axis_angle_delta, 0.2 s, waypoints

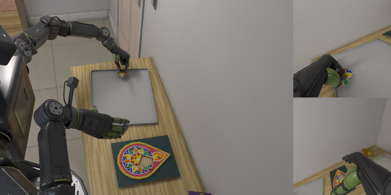R 387 -73 449, 33 65 -68, 87 -50 -6, 96, tips 15 -12 123, 21 106 124, 4 106 125, -13 107 122, -28 104 102. L 458 528 50, 0 -44 -90, -100 -1 0, 0, tips 15 -37 124, 16 -57 125, 7 -44 65, -10 -41 58, -21 -41 53. Base. Camera 390 -673 1264, 12 63 -77, 99 -9 8

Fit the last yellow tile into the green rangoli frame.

right position: 0.0 0.0 0.0
left position: 0.1 -0.3 0.3; rotation: -0.06 0.06 1.00 1.0; gripper: 0.0; thumb: 0.1 -0.8 -0.2; index: 0.1 0.7 -0.2; middle: 0.0 0.0 0.0; ring: 0.0 0.0 0.0; little: 0.1 0.1 0.0
base: 0.0 0.0 0.0
